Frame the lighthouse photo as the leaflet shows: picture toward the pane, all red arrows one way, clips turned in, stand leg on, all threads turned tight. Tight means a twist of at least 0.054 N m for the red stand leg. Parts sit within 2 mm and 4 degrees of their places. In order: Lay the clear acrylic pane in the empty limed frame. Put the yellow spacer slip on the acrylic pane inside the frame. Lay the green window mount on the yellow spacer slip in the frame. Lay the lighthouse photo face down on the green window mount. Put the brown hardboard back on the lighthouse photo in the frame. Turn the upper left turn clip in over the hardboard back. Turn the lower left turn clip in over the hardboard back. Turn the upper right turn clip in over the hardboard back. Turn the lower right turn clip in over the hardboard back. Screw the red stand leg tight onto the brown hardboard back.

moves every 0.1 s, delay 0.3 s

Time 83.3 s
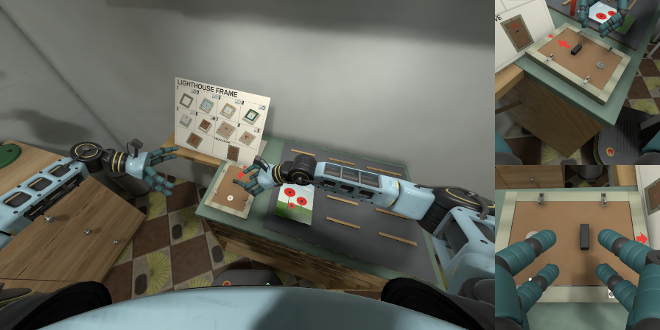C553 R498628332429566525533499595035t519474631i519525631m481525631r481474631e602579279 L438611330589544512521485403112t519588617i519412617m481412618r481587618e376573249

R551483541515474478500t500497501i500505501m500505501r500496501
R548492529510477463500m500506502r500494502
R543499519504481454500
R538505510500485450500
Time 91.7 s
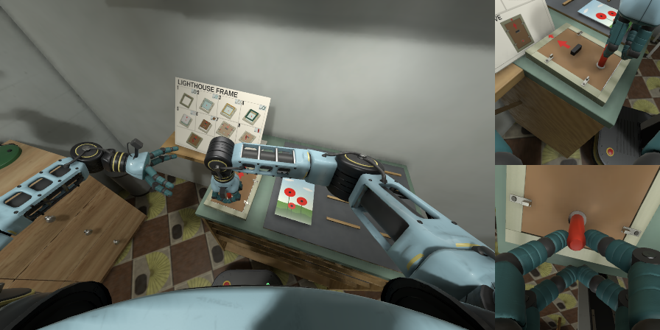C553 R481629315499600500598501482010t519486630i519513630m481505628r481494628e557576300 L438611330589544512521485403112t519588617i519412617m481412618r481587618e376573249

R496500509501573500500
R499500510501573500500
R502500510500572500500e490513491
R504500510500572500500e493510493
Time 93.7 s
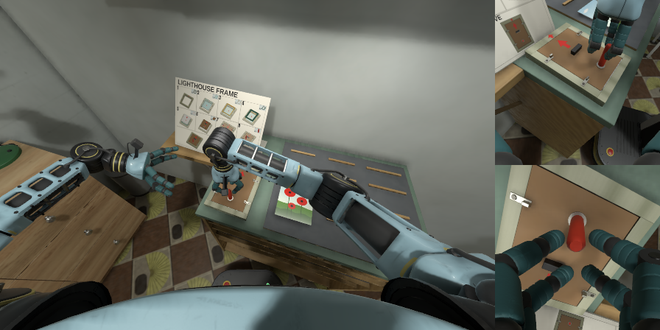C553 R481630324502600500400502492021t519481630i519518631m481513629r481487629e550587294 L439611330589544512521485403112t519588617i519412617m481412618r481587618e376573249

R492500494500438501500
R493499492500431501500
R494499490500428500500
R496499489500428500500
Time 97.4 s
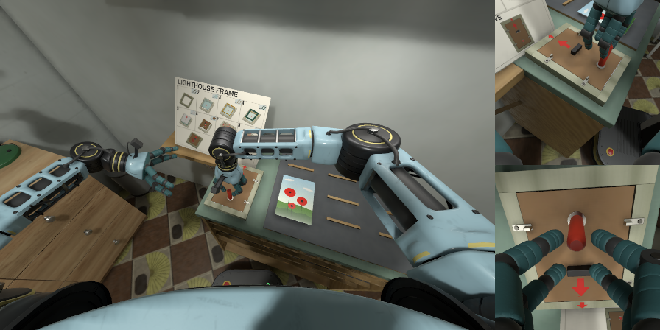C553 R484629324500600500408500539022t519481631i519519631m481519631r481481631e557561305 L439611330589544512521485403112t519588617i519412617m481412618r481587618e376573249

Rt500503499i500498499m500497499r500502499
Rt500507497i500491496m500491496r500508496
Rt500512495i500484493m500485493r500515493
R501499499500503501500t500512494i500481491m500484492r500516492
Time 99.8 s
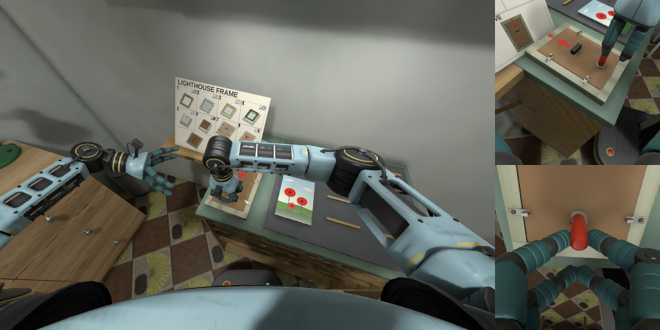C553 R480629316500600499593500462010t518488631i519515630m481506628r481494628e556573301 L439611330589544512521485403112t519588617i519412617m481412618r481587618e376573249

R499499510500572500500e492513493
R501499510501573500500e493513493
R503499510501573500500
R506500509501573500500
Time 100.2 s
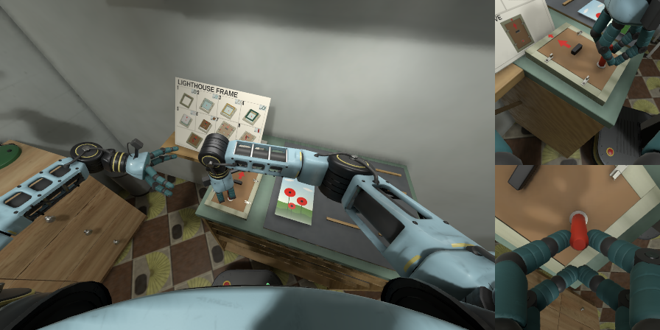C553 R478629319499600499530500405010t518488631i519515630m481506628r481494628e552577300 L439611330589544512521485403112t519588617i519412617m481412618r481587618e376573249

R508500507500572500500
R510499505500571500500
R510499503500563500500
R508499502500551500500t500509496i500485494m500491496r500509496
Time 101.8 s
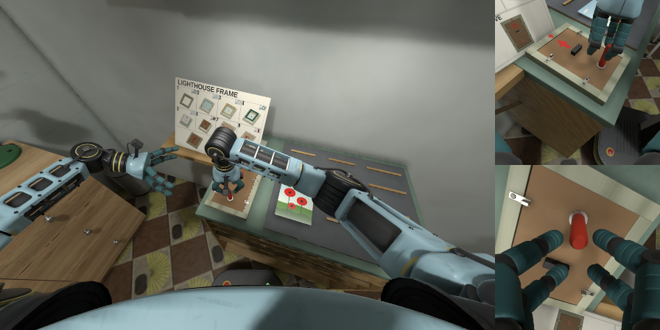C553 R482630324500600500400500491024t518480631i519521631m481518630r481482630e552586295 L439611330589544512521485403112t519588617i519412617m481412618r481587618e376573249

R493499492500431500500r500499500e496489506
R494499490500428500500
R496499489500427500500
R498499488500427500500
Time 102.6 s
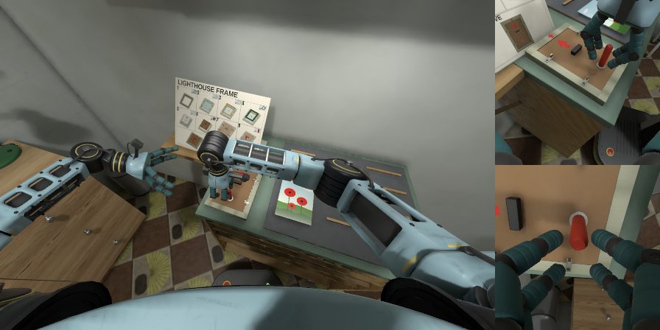C553 R477630320500600500489501401024t518480631i519520631m481520631r481480631e551579299 L439611330589544512521485403112t519588617i519412617m481412618r481587618e376573249

R510499491499427500500
R511499494499427500500e510491504
R512499497500428500500
R512500498500428500500
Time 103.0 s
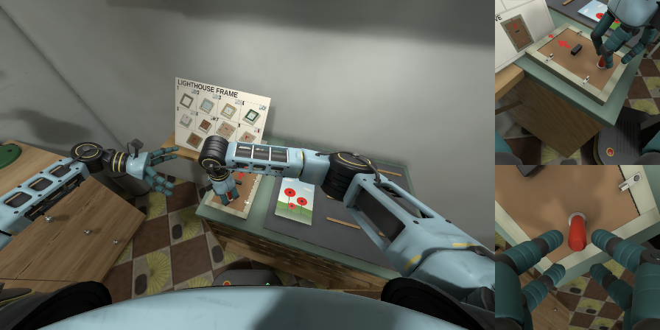C553 R479630317500600501569500428024t518480631i519520631m481520631r481480631e554575301 L439611330589544512521485403112t519588617i519412617m481412618r481587618e376573249

R512499501500428500500
R512499503500427500500
R510499506500427500500
R509500507500427500500
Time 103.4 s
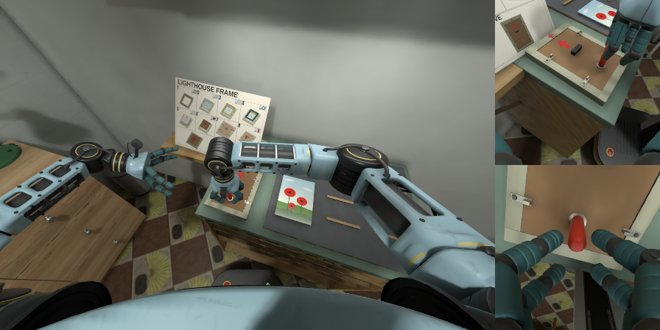C553 R482630315500600500600500507024t518480631i519520631m481520631r481480631e558571302 L439611330589544512521485403112t519588617i519412617m481412618r481587618e376573249

R507500508499428500500
R505499510500428500500
R502499510500428500500
R500499511500427500500
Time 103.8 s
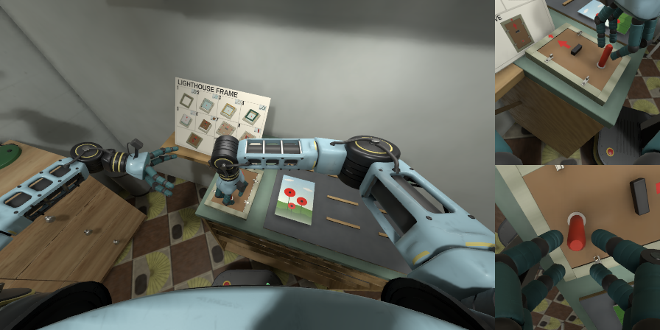C553 R485630317500600500558500581024t518480631i519520631m481520631r481480631e561567303 L439611330589544512521485403112t519588617i519412617m481412618r481587618e376573249

R497499510500427500500
R495499509500429500500
R495499506500437500500
R495499504500449500500
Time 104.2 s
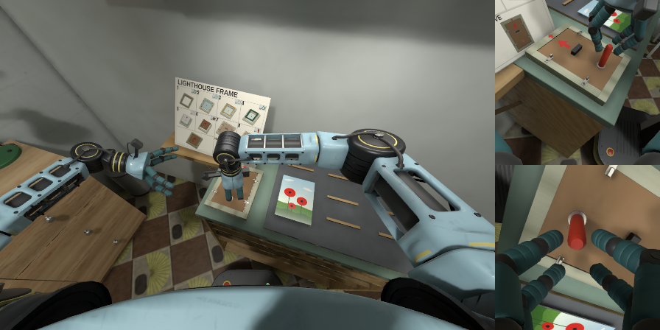C553 R486630321500600500475500597024t518480631i519520631m481520631r481480631e560563304 L439611330589544512521485403112t519588617i519412617m481412618r481587618e376573249

R497500502500468500500
R499500500500484500500
hold
R501499499
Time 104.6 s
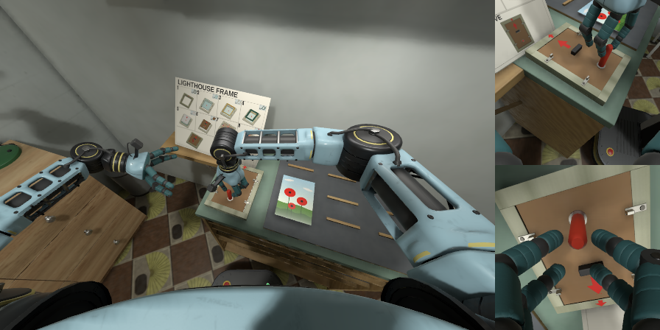C553 R484629324500600500414501552024t518480631i519520631m481520631r481480631e557561305 L439611330589544512521485403112t519588617i519412617m481412618r481587618e376573249

hold
hold
R500499499501500501500
Rt500504500i500496500m500495500r500505500
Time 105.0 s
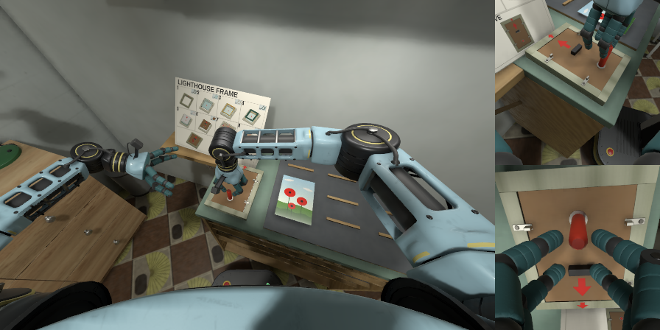C553 R484630324501600500408501539024t518480631i519520631m481520631r481480631e557561305 L439611330589544512521485403112t519588617i519412617m481412618r481587618e376573249

hold
Rt500504500i500496500
Rt500504500i500496500m500495500r500505500
Rt500504500i500496500m500495500r500505500
Rt501500500i500496500
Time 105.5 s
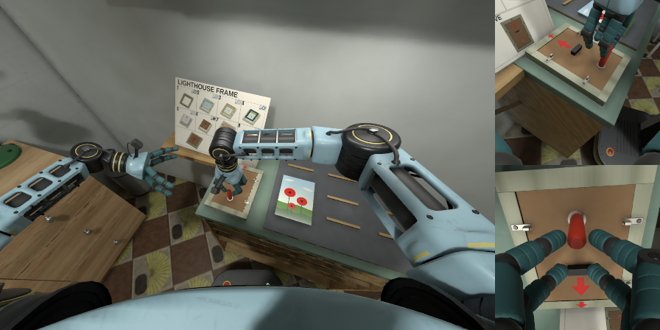C553 R484629324500600500408500539017t518483631i519517631m481516631r481483631e557561305 L439611330589544512521485403112t519588617i519412617m481412618r481587618e376573249

Rt500503499i500496499m500497499r500503499
Rt500507497i500489496m500491496r500509496
Rt500512495i500482492m500485492r500516492
Rt500512494i500482491m500486492
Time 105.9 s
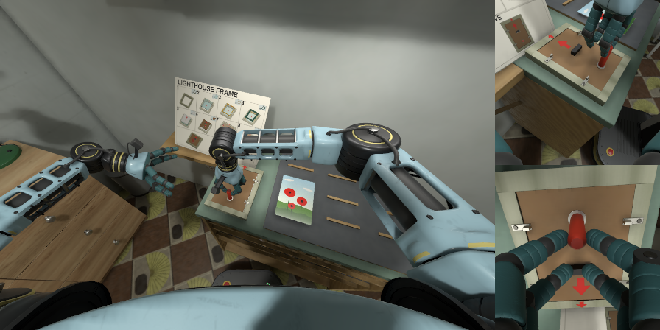C553 R484629324500600500408500539013t519485631i519514631m481511631r481488631e557561305 L439611330589544512521485403112t519588617i519412617m481412618r481587618e376573249

R501499498500503500500t500513495i500481491m500488494r500512494
R503499497500515500500
R505499496500530500500e504506499
R507499493500548500500
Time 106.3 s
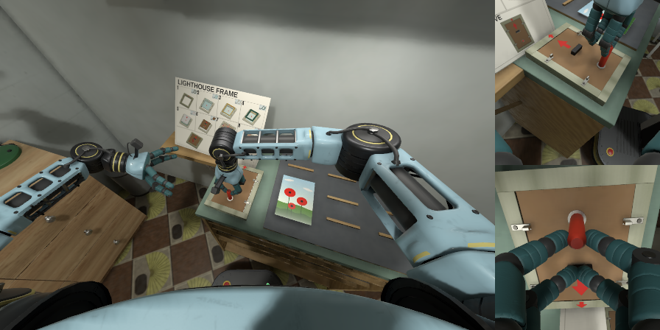C553 R484630324500600500408500539010t519487630i519513631m481506628r481494628e557561305 L439611330589544512521485403112t519588617i519412617m481412618r481587618e376573249

R507499491500562500500
R506499489500569500500
R505500488500572500500
R502500488500573500500
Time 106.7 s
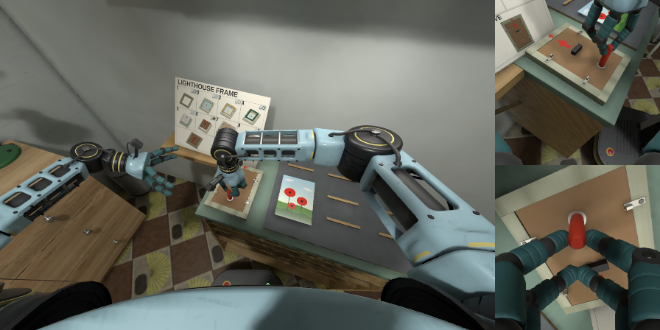C553 R485629323500600500430500572010t518487630i519513631m481506628r481494628e558562304 L439611330589544512521485403112t519588617i519412617m481412618r481587618e376573249

R500500488500573500500
R497499488500573500500
R495499490500573500500
R493500491500573500500e493514496
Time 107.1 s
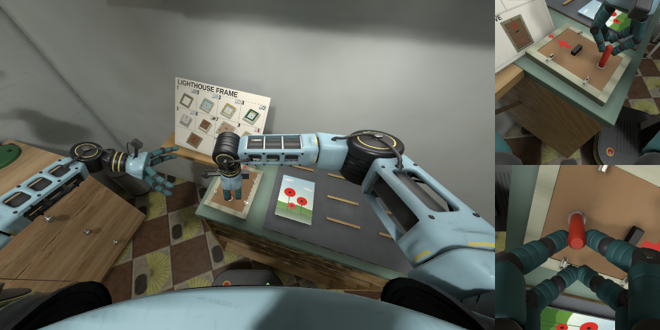C553 R486629319501600500510500600010t518487630i519513631m481506628r481494628e560564304 L438611330589544512521485403112t519588617i519412617m481412618r481587618e376573249

R492500493500573500500
R491500495501572500500
R490500497501572500500
R490500499500573500500
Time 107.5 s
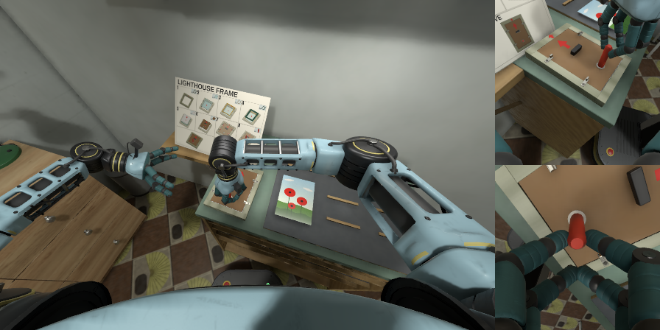C553 R484629316501600499583500556010t518487630i519513631m481506628r481494628e559568303 L438611330589544512521485403112t519588617i519412617m481412618r481587618e376573249

R490499502500573500500
R491499505500573500500
R493500507501573500500
R495500508501573500500e490513494
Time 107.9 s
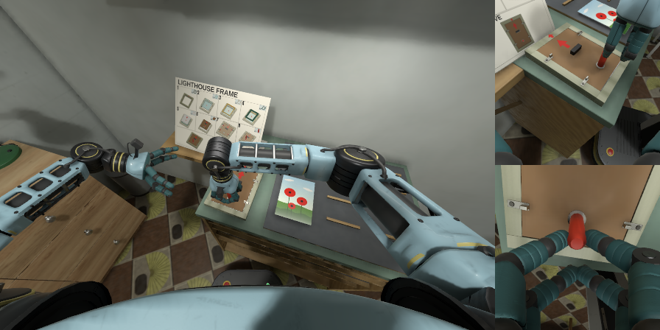C553 R480630315501600499596499472010t518487630i519513631m481506628r481494628e556572302 L439611330589544512521485403112t519588617i519412617m481412618r481587618e376573249

R497500509500572500500
R499499510500572500500
R501499510500572500500
R504499510501573500500
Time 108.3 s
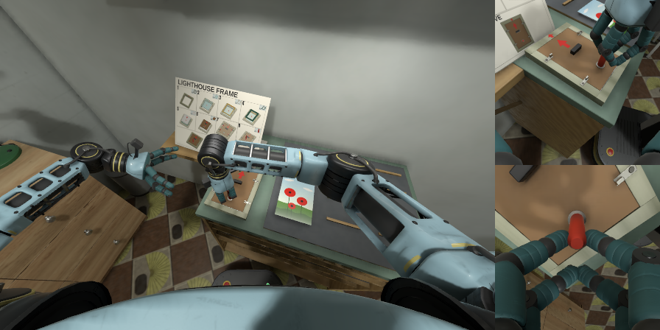C553 R478630318500600499540499408010t518487630i519513631m481506628r481494628e552576300 L439611330589544512521485403112t519588617i519412617m481412618r481587618e376573249

R506500509501573500500
R508500507501573500500
R510500506500571500500
R510500503500563500500e501514492
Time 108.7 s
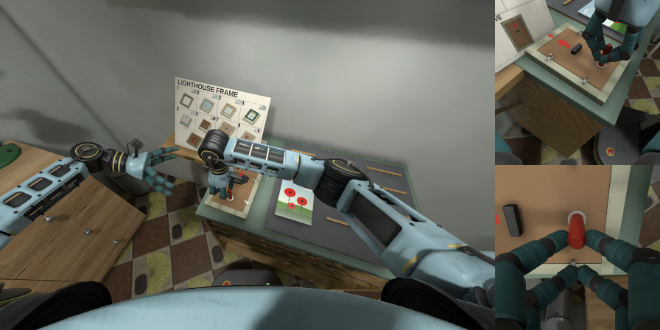C553 R478629322500600499455499411010t518487630i519513631m481506628r481494628e551580298 L439611330589544512521485403112t519588617i519412617m481412618r481587618e376573249

R509499502500551500500t500509497i500486494m500491496r500509496e501513492
R506500500500532500500t500503499i500495498m500497499r500503499
Rt500499500i500501500m500501500r500499500
Rt500497500i500503500m500503500r500497500
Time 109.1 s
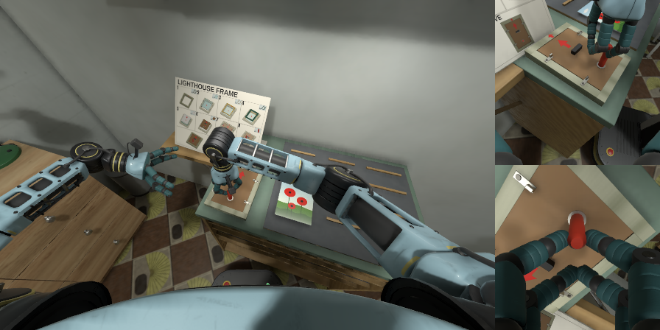C553 R480630324499600500404499472010t518487630i519513631m481506628r481494628e551584296 L439611330589544512521485403112t519588617i519412617m481412618r481587618e376573249

Rt500495500i500505500m500505500r500495500
Rt500494500i500506500m500509501r500491501
R501499499t500497500i500504500m500510502r500491502
Rm500508502r500492502
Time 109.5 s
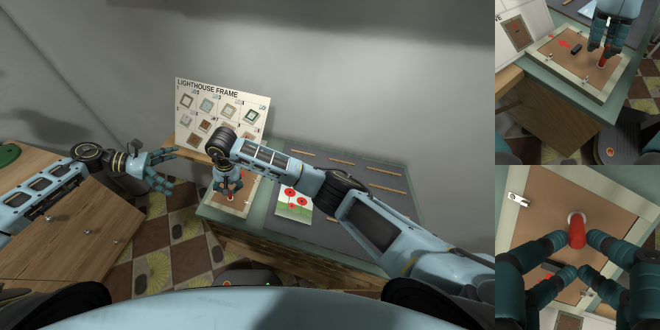C553 R481630324499600500400499492015t518484631i519515631m481508628r481492629e551586294 L439611330589544512521485403112t519588617i519412617m481412618r481587618e376573249

R501499499500498500500
R499499498500488500500m500503501r500497501
R497500498500474499500
R494499497500457499500r500498500
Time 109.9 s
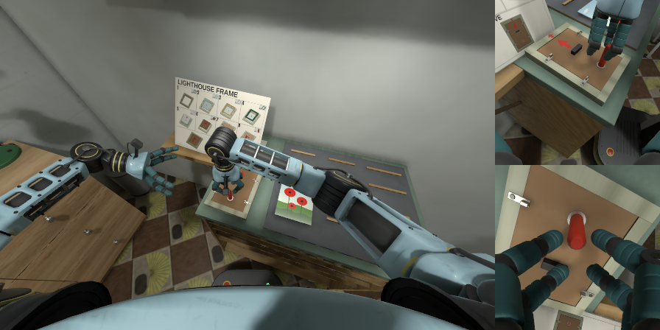C553 R481630324500600500400500491024t518480631i519520631m481517630r481483630e551586294 L439611330589544512521485403112t519588617i519412617m481412618r481587618e376573249

R493499496500446500500
R493499493500439500500m500501500r500499500
R494499491500437501500
R495499490500436501500
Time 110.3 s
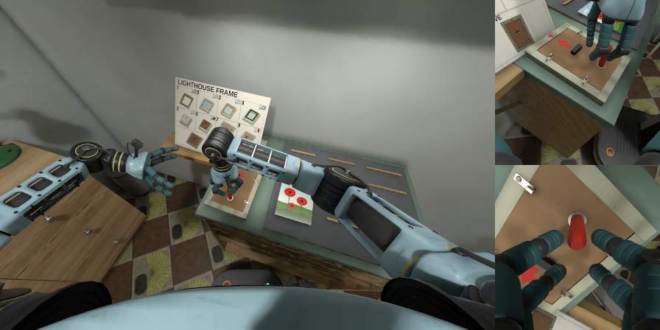C553 R480630324501600500409500458024t518480631i519520631m481519631r481481631e551584296 L439611330589544512521485403112t519588617i519412617m481412618r481587618e376573249

R497499490500437500500
R499500490500437500500
R501499489500437500500
R503499489500436500500
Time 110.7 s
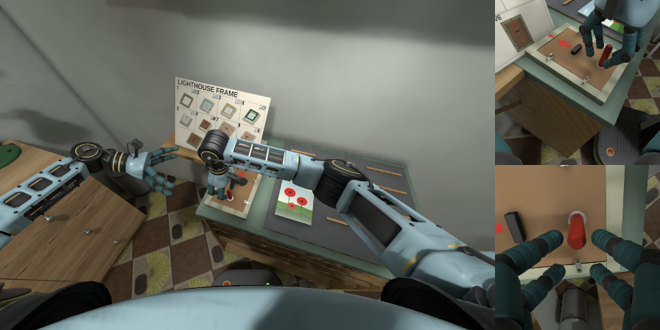C553 R477630321500600500463500407024t518480631i519520631m481520631r481480631e550580298 L439611330589544512521485403112t519588617i519412617m481412618r481587618e376573249

R505499490500438500500
R505499491500445500500e506494503
R505500493500455500500e505496502
R504500496499472500500e502498501
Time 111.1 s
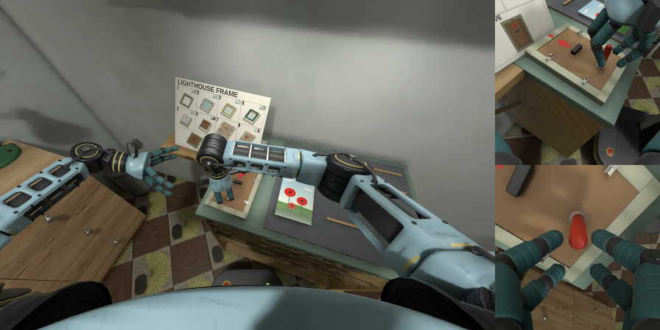C553 R477630318500600500538500408024t518480631i519520631m481520631r481480631e552576300 L439611330589544512521485403112t519588617i519412617m481412618r481587618e376573249

R503499498499486500500e501500500
hold
hold
hold
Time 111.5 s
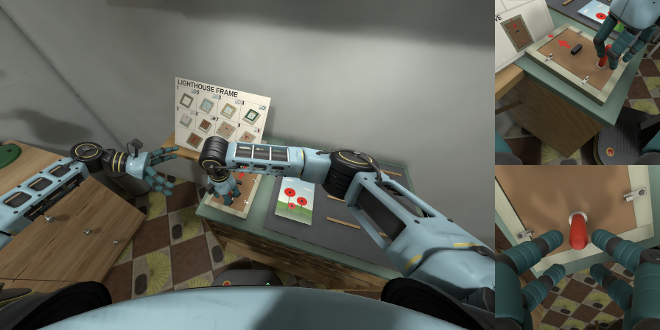C553 R479630316500600500578500437024t518480631i519520631m481520631r481480631e554574301 L439611330589544512521485403112t519588617i519412617m481412618r481587618e376573249

Rt500504500i500495500m500496500r500504500
hold
Rt500504500m500496500r500504500
Rt500504500i500495500m500496500r500504500
Rt500504500i500495500m500496500r500504500
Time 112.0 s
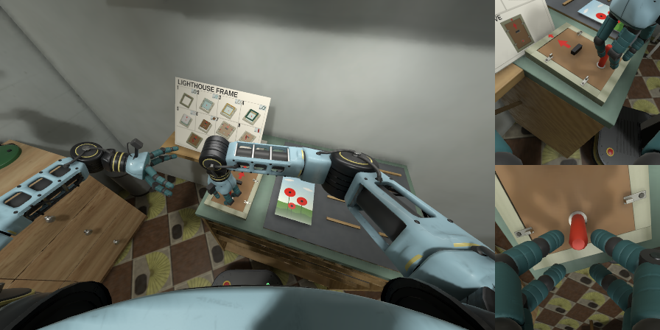C553 R479629316500600500579500438020t518482631i519518631m481519631r481481631e554574301 L439611330589544512521485403112t519588617i519412617m481412618r481587618e376573249

Rt500504500i500500501m500496500r500504500
Rt500503498i500493497m500495498r500505498
Rt500511495i500481491m500484493r500516493
R501500499t500517491i500471484m500475486r500525486
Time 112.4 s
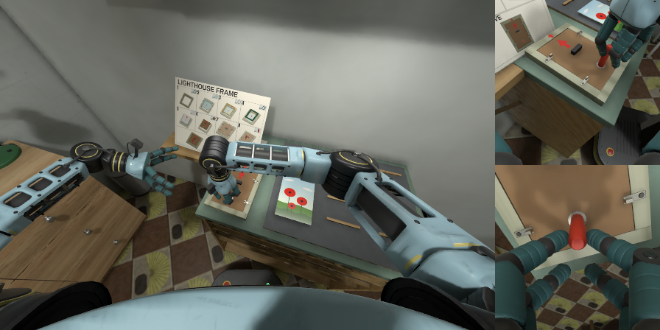C553 R479629316500600500579500438013t518486631i519515632m481514631r481486631e554574301 L439611330589544512521485403112t519588617i519412617m481412618r481587618e376573249

Rt500519490i500470482m500476485r500524485
R501500499501502501500t500520490i500470482m500479487r500521487
R499499500501511501500t500519491
R498499501500523500500
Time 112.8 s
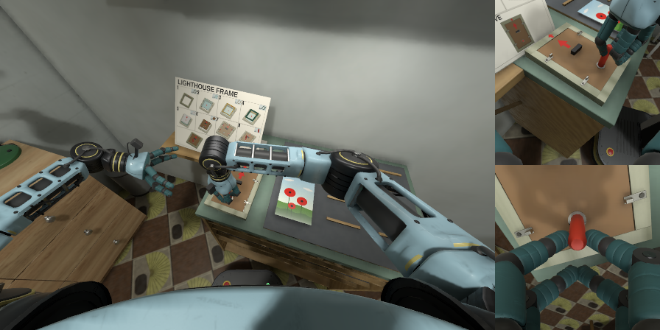C553 R479630316500600500579500438010t518487630i519513631m481505628r481495628e554574301 L439611330589544512521485403112t519588617i519412617m481412618r481587618e376573249

R497499504500538500500
R497500506500551500500
R498500508500559500500
R499499508500561500500
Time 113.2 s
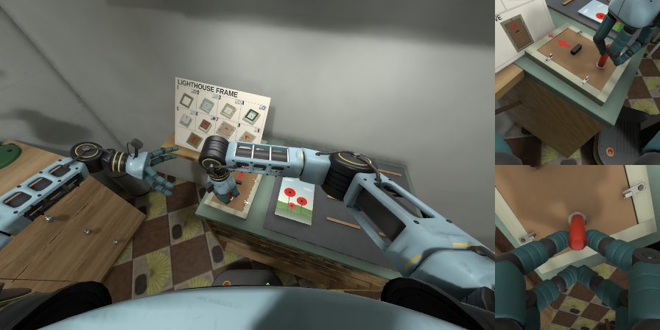C553 R478630317500600500567500426009t518487630i519513630m481505627r481495627e553575301 L439611330589544512521485403112t519588617i519412617m481412618r481587618e376573249

R500499508500558500500
R502499507501554500500
R503500506501547500500
R503500505501541500500
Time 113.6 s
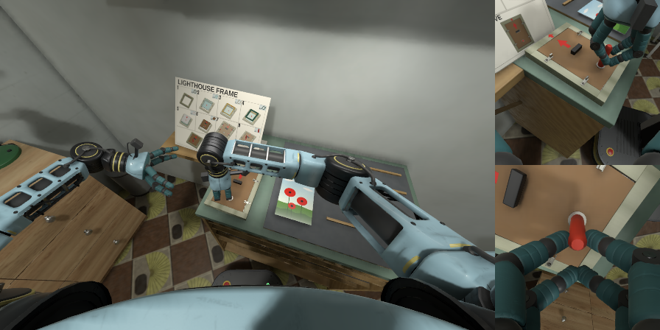C553 R477630320500600500505500400009t518487630i519513630m481505627r481495627e551577299 L439611330589544512521485403112t519588617i519412617m481412618r481587618e376573249

R504499504500535500500
R504499503500530500500
R504499502500525500500
R503499501500522500500
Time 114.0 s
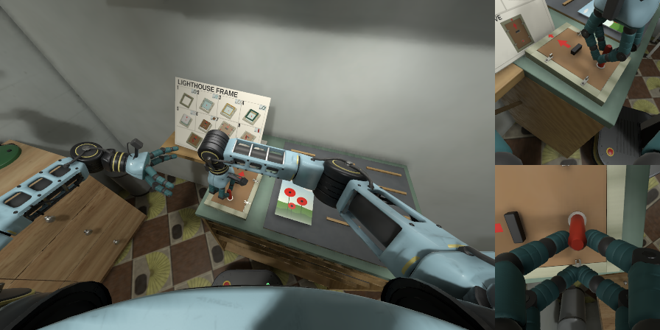C553 R478630322500600500451500413009t518487630i519513630m481505627r481495627e550580298 L439611330589544512521485403112t519588617i519412617m481412618r481587618e376573249

R503499501500520500500
R503499501500517500500
R503499500501514500500
R503500499501510500500
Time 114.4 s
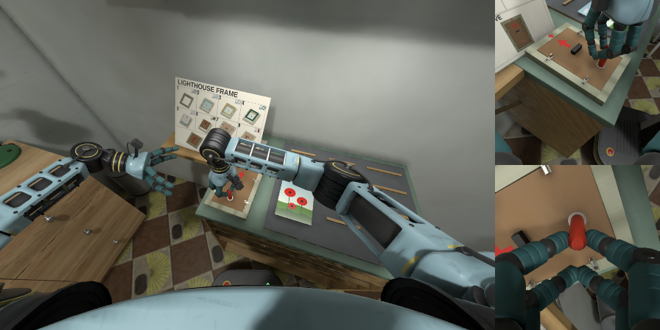C553 R479630323500600500427500432009t517487630i519513630m481505627r481495627e551581297 L439611330589544512521485403112t519588617i519412617m481412618r481587618e376573249

R502500499500506500500
R502500499500503500500
R501499499
hold
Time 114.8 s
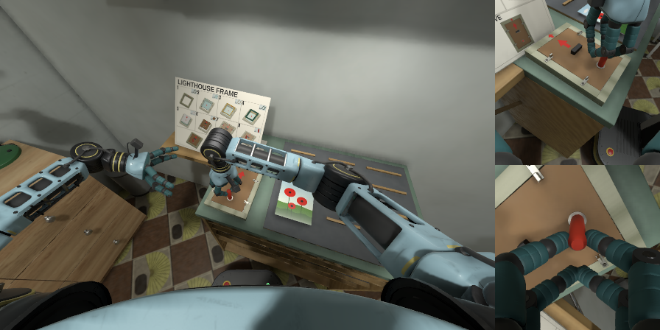C553 R479630324500600500417500444009t517487630i519513630m481505627r481495627e551582297 L439611330589544512521485403112t519588617i519412617m481412618r481587618e376573249

hold
Rt501510496i499484492m500489494r500511494
Rt500501500i500501500m500499500r500499500
Rt500498500i500502500m500502500r500498500
Rt500496500i500504500m500504500r500496500
Rt501492500i500506500m500510501r500491501
Rt501491500i500507500m500512502r500489502
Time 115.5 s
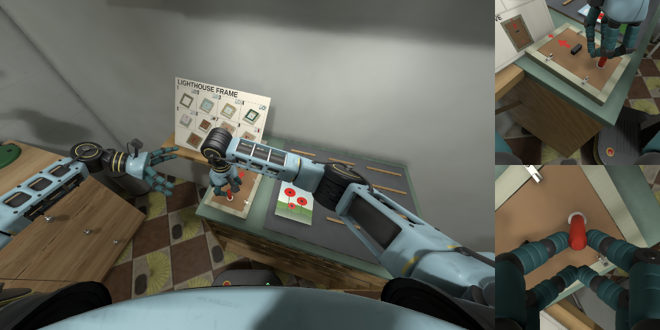C553 R479630324500600500416500446012t517486630i519515631m481506628r481493628e551582297 L439611330589544512521485403112t519588617i519412617m481412618r481587618e376573249

Rt501495500i500505500m500511502r500490502
Rt501499501m500508502r500493502
Rr500495502
Rr500497501
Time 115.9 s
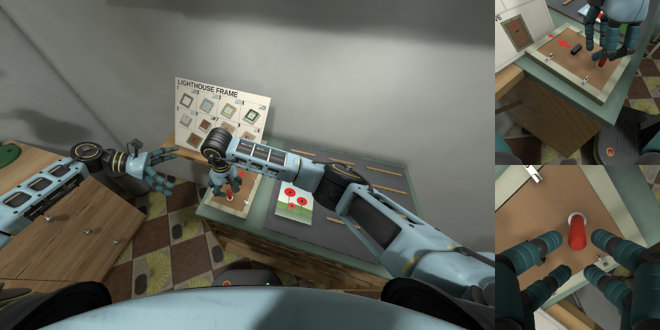C553 R479630324500600500416500446027t518478630i519521631m481515629r481485629e551582297 L439611330589544512521485403112t519588617i519412617m481412618r481587618e376573249

hold
Rr500499500
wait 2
R502493499
R504486498501499501500t500494500i500506500m500507500r500494500
R511473496505497506500e519500501
R520464493510493512500e539504499
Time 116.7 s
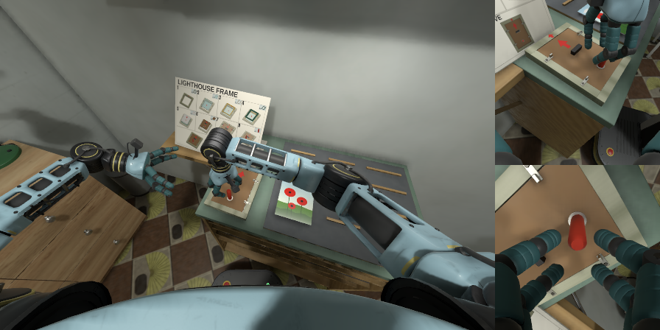C553 R479630324500600500416500446028t519478631i519522631m481521631r481478631e551582297 L439611330589544512521485403112t519588617i519412617m481412618r481587618e376573249

R535464488517488521500r500497500
R549471484523483528500
R558480480527480532500
R561486477528479533500
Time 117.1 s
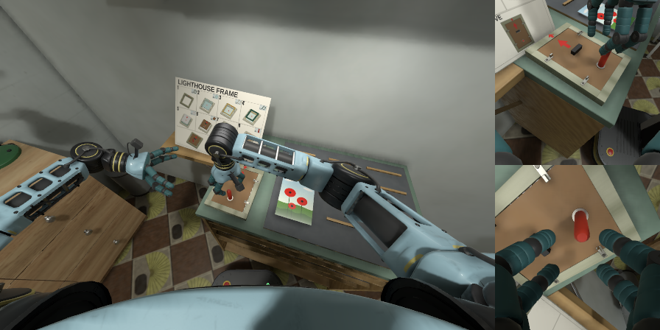C553 R482622323494600505418498443038t519473631i519527631m481527631r481473631e558582297 L439611330589544512521485403112t519588617i519412617m481412618r481587618e376573249

R556488477526481530500
R548487480522484525500
R534485486515489517500
R522486491509494510500
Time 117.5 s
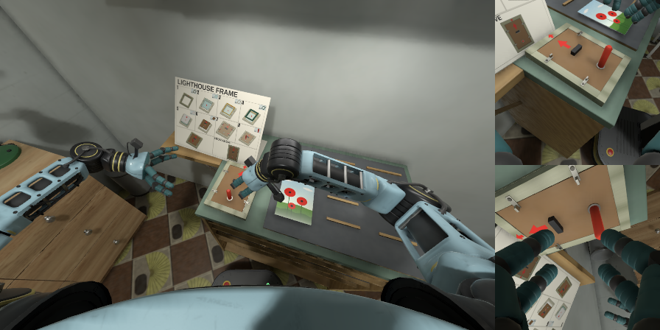C553 R498614318456585528434491425040t519472631i519528631m481528631r481472631e594586282 L438611330589544512521485403112t519588617i519412617m481412618r481587618e376573249

R510490496
hold
hold
hold
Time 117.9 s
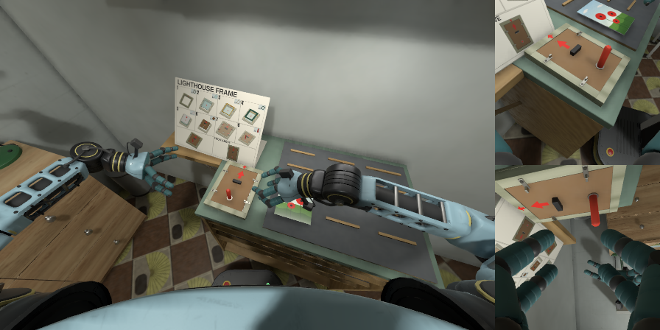C553 R511608313434566536448495415040t519472631i519528631m481528631r481472631e616574260 L438611331589544512521485403112t519588617i519412617m481412618r481587618e375573250

hold
R501500499
hold
hold
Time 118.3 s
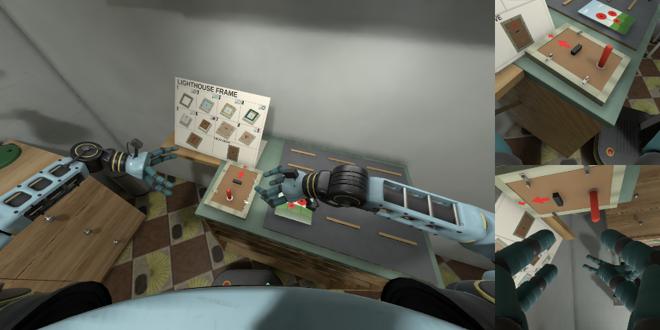C553 R512607313433564537448495414040t519472631i519528631m481528631r481472631e618573258 L438611330589544512521485403112t519588617i519412617m481412618r481587618e376573249

hold
hold
hold
hold
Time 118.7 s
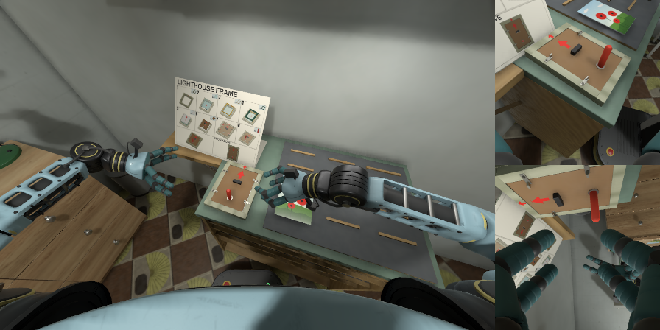C553 R512607313433564537448495414040t519472631i519528631m481528631r481472631e618573258 L438611330589544512521485403112t519588617i519412617m481412618r481587618e376573249

hold
